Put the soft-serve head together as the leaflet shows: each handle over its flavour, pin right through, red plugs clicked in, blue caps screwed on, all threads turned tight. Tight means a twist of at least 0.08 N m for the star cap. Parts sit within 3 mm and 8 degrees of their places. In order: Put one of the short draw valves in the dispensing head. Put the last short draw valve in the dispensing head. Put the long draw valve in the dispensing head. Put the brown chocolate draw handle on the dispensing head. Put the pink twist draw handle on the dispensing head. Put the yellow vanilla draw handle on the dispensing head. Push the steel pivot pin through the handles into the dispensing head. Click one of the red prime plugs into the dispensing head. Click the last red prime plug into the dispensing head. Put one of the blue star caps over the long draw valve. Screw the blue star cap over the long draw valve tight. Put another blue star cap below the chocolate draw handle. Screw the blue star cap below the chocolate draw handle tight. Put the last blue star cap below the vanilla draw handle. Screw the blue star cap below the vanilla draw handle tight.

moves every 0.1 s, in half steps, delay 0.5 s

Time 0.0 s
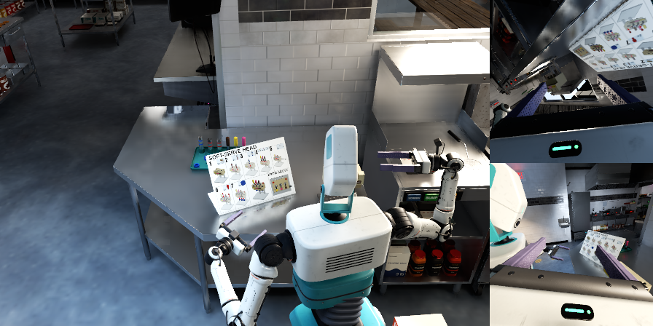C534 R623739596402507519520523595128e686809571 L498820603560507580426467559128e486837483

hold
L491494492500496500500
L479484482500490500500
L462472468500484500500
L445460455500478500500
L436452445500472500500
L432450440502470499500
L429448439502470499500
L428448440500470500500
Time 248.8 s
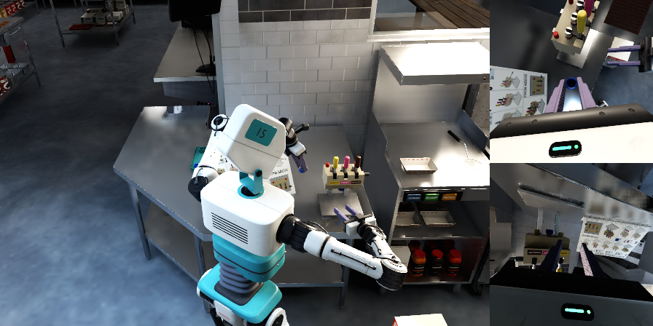C534 R597817618467517593406500466047e610777487 L558779641534592520549500413030e470732662

L574566482501510497500
L557562488499508498500
L539558491499506498500
R500500500 L520550498e515522493
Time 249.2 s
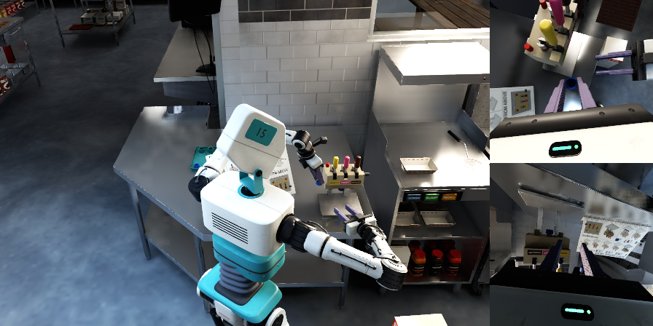C534 R597817618467517593406500466047e610777487 L576792633536592516542500409030e486738657

L504540501
L499522503
hold
L500500500
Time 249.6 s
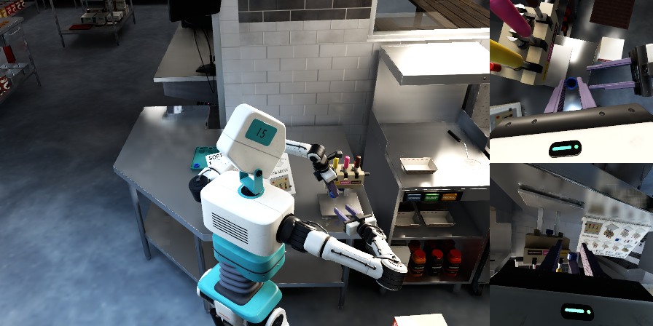C534 R597817618467517593406500466047e610777487 L591805629537592514536500407030e498747651

hold
hold
hold
hold
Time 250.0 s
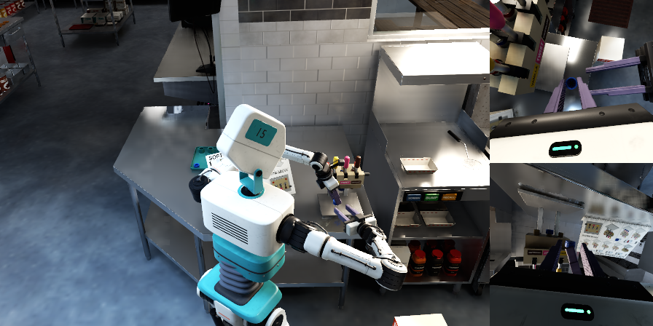C534 R597817618467517593406500466047e610777487 L594816629538591514534500406030e500751651

R500502500
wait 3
R496502514
R491504530
R489506537
R488506540
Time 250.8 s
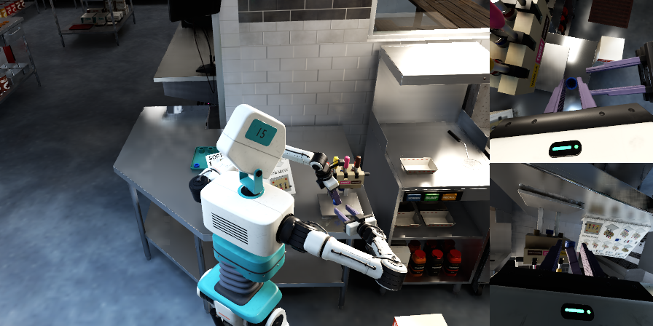C534 R597818618467517593406500466047e610777487 L594816629538591514534500406030e500751651

R489504537
R491504530
R495502516
hold
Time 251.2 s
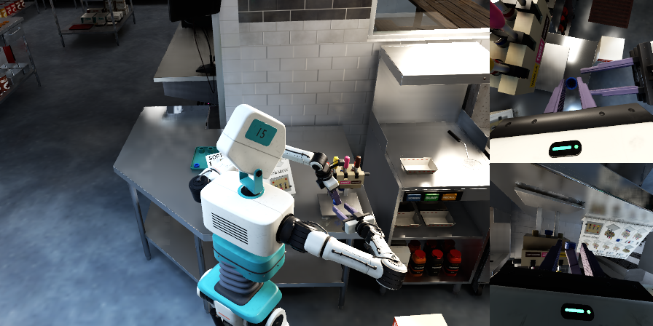C534 R596818622466517593406500466047e611779490 L594815629538591514535500406030e500751651

R500500500
R500500500500500500460
R500500500500500500460
R500500500500500500460
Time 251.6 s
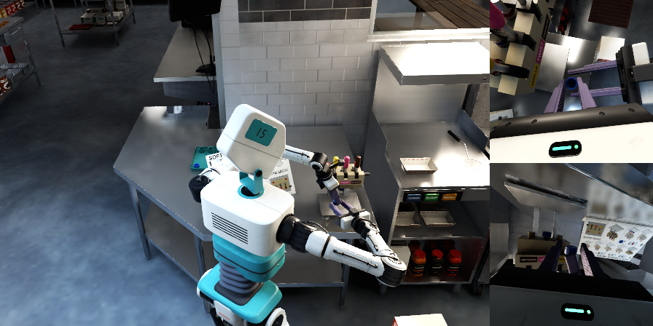C534 R593819630466517593406500466047e613783496 L594816629538591514535500406030e500751651

hold
hold
R500500500500500500470
hold
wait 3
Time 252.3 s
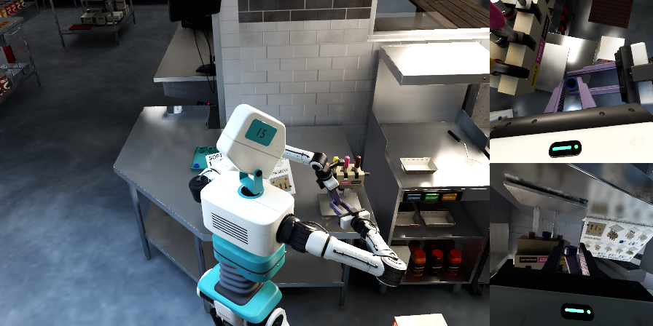C534 R593819630467517593406500466030e613783497 L594816629538591514534500406030e500751651

L500500500500500500511
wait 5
L496490499
L488472496
R506504504500498500500 L481454494
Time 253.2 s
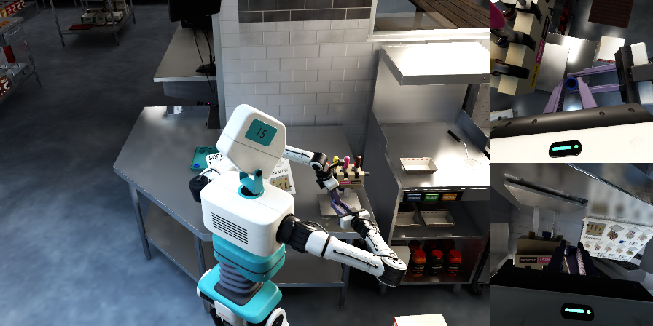C534 R593819630467517593406500466030e613783497 L594816629538591514534500406040e500751651

R520508515500496500500 L473440494
R535514529500492500500 L463438504500496500500
R549520539500490500500 L454444519500490500500e463462516
R555524547500490500500 L442450536501486502500e453464524
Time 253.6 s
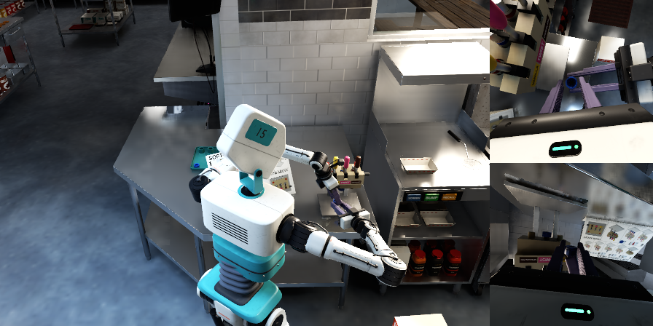C534 R593819630467517593406500466030e613783497 L594814629538592514535500406041e500751651

R558524548500490500500 L431450552501482502500e440468530
R554522548499490498500 L425450560498480501500e433474533
R544520544497492499500 L421450562498478501500e430476529
R536512545500494500500 L419450562499478503500
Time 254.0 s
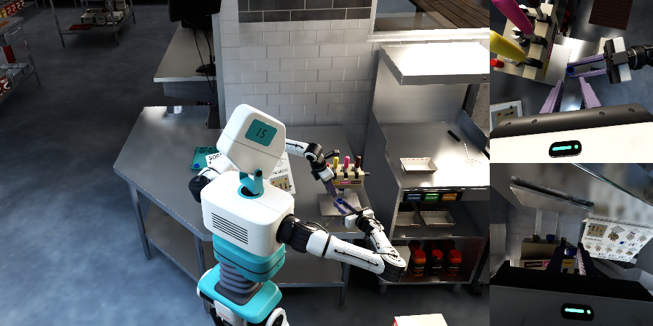C534 R598821634463517591407500463030e615785502 L588803628538591514536500407041e495745653

R527506544500496500500 L421450562499478503500
R521504544500496500500 L421450562499478503500
R517502545500496500500 L421450562501478502500
R512502544499496498500 L421450562501478502500e431482508
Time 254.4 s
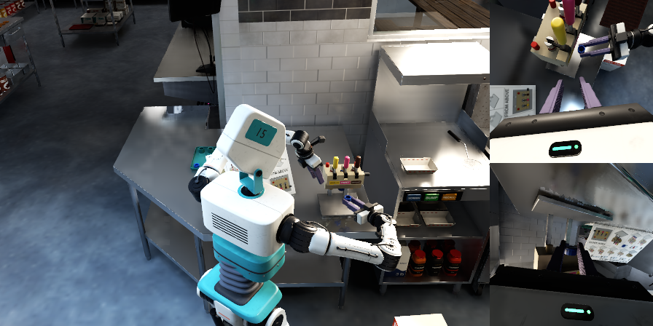C534 R611826645454517587412500453030e617790518 L571790640536591520549499413041e482738659

R511502539499496498500 L419450562499478503500e432484503
R507500527 L419452562499478503500e435490502
L421452562501478502500e441492500
L421454562501478502500e443496500
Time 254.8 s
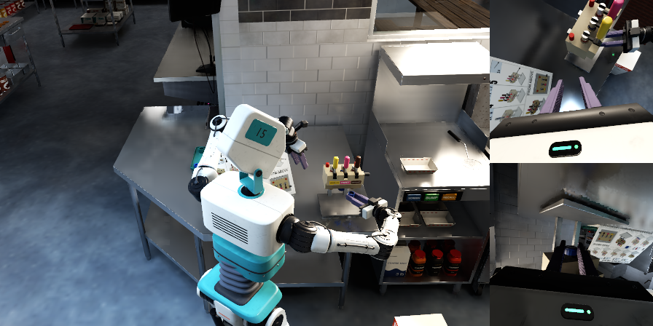C534 R616828654450517585414500450030e616792534 L555780651532592524562499421041e466734664

L417458563501476502500e442500498
L414470566501474502500e442504498
L412482567501474502500e440508497
L412492567500474500500e436504491
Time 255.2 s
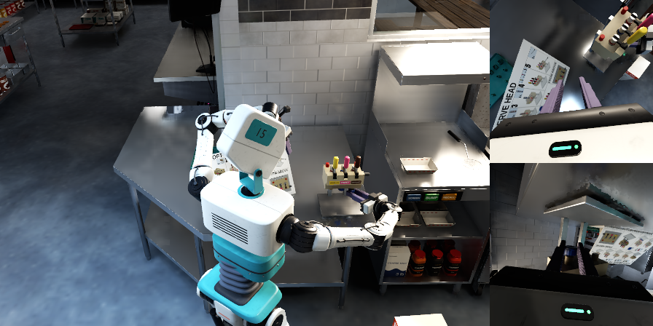C534 R618828663448517583415500447030e612793547 L535767666527592529575499434041e450731665

L412506567498474501500e436510491
L412520567499474503500e442524496
L414534566501474502500e444536497
L419544562501476502500e446540497
